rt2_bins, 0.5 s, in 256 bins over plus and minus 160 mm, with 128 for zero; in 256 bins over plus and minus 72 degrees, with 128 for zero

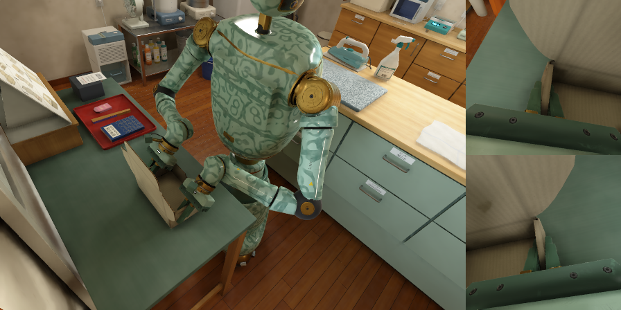R 466 -84 36, 71 -2 -70, -3 -100 0, 8. L 471 126 32, 71 -1 -70, -3 -100 -1, 9. Base. Camera 712 505 785, -54 -45 -71, -73 68 12

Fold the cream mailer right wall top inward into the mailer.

0 128 128 120 128 128 128 236 128 128 128 128 127 128 235 128 128 128
